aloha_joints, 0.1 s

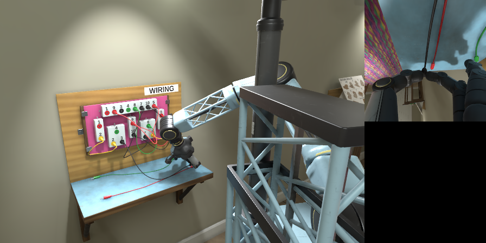R joints -78 59 61 97 -90 81 53, -156 728 789, 43 39 -82, -48 86 16, 4, tips 0 -16 159, 30 102 173, 0 11 161, -30 99 175. Torso joints 334. Base. Camera -369 -365 1342, 15 95 -29, 99 -16 -1
[-1.365, 1.032, 1.073, 1.694, -1.569, 1.407, 0.932, 0.03, 0.000, -0.016, 0.159, 0.030, 0.102, 0.173, 0.000, 0.011, 0.161, -0.030, 0.099, 0.175, 0.334, 0.000, 0.000, 0.000]

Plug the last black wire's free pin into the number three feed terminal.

[-1.365, 1.032, 1.072, 1.693, -1.568, 1.407, 0.931, 0.00, 0.000, 0.000, 0.148, 0.030, 0.097, 0.175, 0.000, -0.014, 0.143, -0.030, 0.094, 0.176, 0.334, 0.000, 0.000, 0.000]
